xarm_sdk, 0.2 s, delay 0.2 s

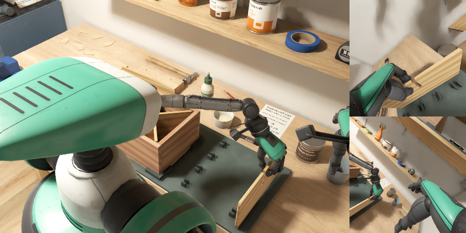R 414 -284 513, 28 18 -94, 82 46 33, 96, tips 15 -12 123, 21 106 124, 4 106 125, -13 107 122, -28 104 102. L 537 -83 156, 0 0 -100, -14 99 0, 4, tips 15 -37 125, 24 -56 125, 7 -55 126, -10 -40 60, -21 -40 54. Base. Camera -193 -459 1062, 50 56 -66, 75 -67 0
right.set_servo_cartesian([414.2, -284.1, 513.1, 160.5, -0.9, 119.6])
right.set_gripper_position(850)
right.move_thumb(15.0, -12.1, 123.1)
right.move_index(21.1, 105.7, 124.2)
right.move_middle(4.0, 106.3, 125.3)
right.move_ring(-12.5, 106.7, 121.6)
right.move_little(-28.1, 104.4, 102.2)
left.set_servo_cartesian([536.6, -83.4, 155.7, 179.9, 0.3, -172.2])
left.set_gripper_position(35)
left.move_thumb(15.4, -36.5, 124.6)
left.move_index(23.8, -55.8, 125.4)
left.move_middle(7.3, -55.2, 125.6)
left.move_ring(-9.6, -40.2, 60.0)
left.move_little(-20.6, -39.7, 53.9)
base.move(0.0, 0.0, 0.0)

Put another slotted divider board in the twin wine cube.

right.set_servo_cartesian([413.7, -283.9, 513.4, 160.5, -0.8, 119.6])
right.move_thumb(14.9, -12.0, 123.1)
right.move_index(21.1, 105.6, 124.3)
left.set_servo_cartesian([535.3, -81.1, 239.9, 180.0, 0.3, -172.2])
left.set_gripper_position(0)
left.move_thumb(16.9, -53.8, 118.7)
left.move_index(22.0, -47.7, 122.3)
left.move_middle(5.9, -45.3, 120.7)
left.move_ring(-9.6, -41.3, 57.0)
left.move_little(-20.6, -39.7, 51.9)
base.move(-0.1, 0.1, 0.0)
